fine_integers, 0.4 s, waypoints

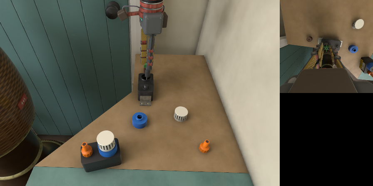R 659 48 122, -1 0 -100, 9 -100 0, 25. Camera 592 -479 498, 5 71 -71, 100 -7 0
65894,4802,12154,31346,1434,-197,2472

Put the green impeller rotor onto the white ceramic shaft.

65311,4505,11513,31341,1431,-164,1
